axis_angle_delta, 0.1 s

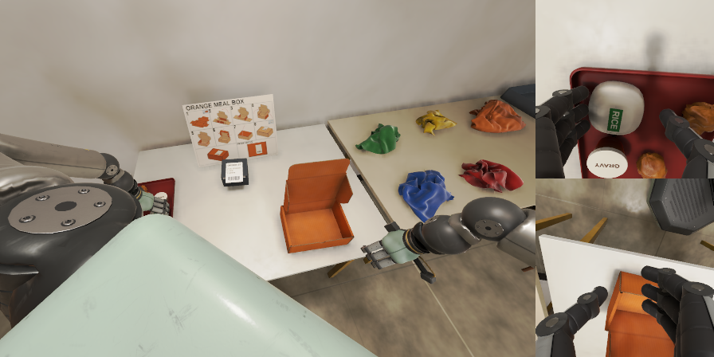R 460 -143 165, 10 18 -98, -88 48 0, 40, tips 0 -30 145, 23 28 147, 0 28 147, -23 28 147. L 192 640 37, 1 0 -100, -69 73 0, 85, tips 0 52 145, 23 -50 146, 0 -51 147, -23 -50 147. Base. Head 32 53. Camera 117 41 783, 51 32 -80, 52 -85 0

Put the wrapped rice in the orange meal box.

right position: 0.0 0.0 0.0; gripper: 4.0; thumb: 0.0 0.0 0.0; index: 0.0 0.0 0.0; middle: 0.0 0.0 0.0; ring: 0.0 0.0 0.0
left position: -0.4 0.4 -0.8; rotation: 0.69 0.50 -0.52 0.1; thumb: 0.0 0.0 0.0; index: 0.0 0.0 0.0; middle: 0.0 0.0 0.0; ring: 0.0 0.0 0.0
